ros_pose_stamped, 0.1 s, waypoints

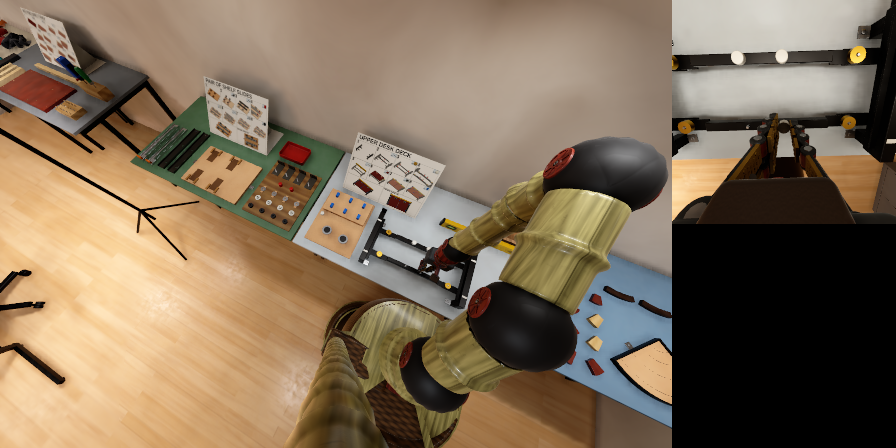R 388 -29 104, 1 0 -100, 1 -100 0, 18. Base. Camera 31 215 1054, 36 18 -92, 44 -90 0
pose: {position: {x: 0.3884, y: -0.0286, z: 0.1039}, orientation: {x: -1.000, y: -0.005, z: -0.005, w: 0.001}}
gripper: {position: 0.0177}
base: {forward: 0.0000, left: 0.0000, turn_left: 0.000}

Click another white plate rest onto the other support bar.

pose: {position: {x: 0.3905, y: -0.0303, z: 0.0924}, orientation: {x: -1.000, y: -0.007, z: -0.006, w: 0.000}}
gripper: {position: 0.0000}
